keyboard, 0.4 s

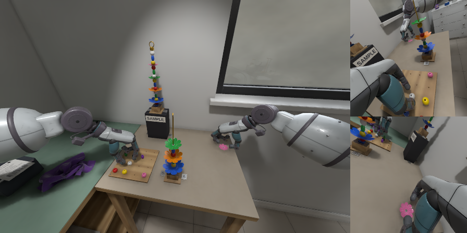R 268 455 476, 0 100 0, -82 0 57, 28, tips 24 25 133, 24 92 135, 9 54 93. L -210 425 361, 7 99 -12, -86 0 -50, 13, tips 22 -34 153, 23 -82 155, 9 -54 92. Base. Head 10 30. Camera 1272, 0 50 87, 100 0 0

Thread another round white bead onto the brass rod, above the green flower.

L> f7 x1
